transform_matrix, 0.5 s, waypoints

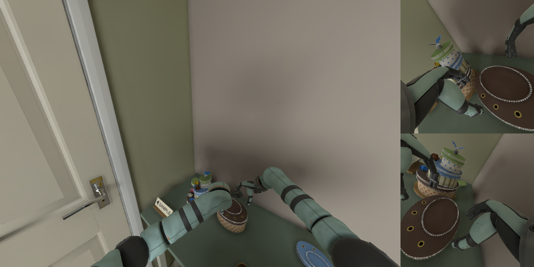R 676 -81 100, -16 22 -96, 81 58 -1, 60, tips 12 3 105, 18 75 105, 3 76 105. L 613 36 101, 14 -21 -97, -82 -58 1, 60, tips 13 -3 104, 20 -75 106, 5 -76 105. Base. Head 11 14. Camera 150 17 623, 92 18 -35, 19 -98 -2
right matrix: -0.556 0.815 -0.164 0.676 0.785 0.580 0.218 -0.081 0.273 -0.008 -0.962 0.100; gripper: 0.060; thumb: 0.012 0.003 0.105; index: 0.018 0.075 0.105; middle: 0.003 0.076 0.105
left matrix: 0.561 -0.817 0.136 0.613 -0.790 -0.577 -0.207 0.036 0.248 0.009 -0.969 0.101; gripper: 0.060; thumb: 0.013 -0.003 0.104; index: 0.020 -0.075 0.106; middle: 0.005 -0.076 0.105
base: 0.000 0.000 0.000
head: 0.188 0.240

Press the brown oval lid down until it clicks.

right matrix: -0.556 0.815 -0.164 0.675 0.785 0.580 0.218 -0.081 0.273 -0.008 -0.962 0.101; thumb: 0.012 0.004 0.105; index: 0.017 0.075 0.105; middle: 0.004 0.075 0.105
left matrix: 0.561 -0.817 0.136 0.612 -0.790 -0.577 -0.207 0.036 0.248 0.009 -0.969 0.101; index: 0.020 -0.076 0.106
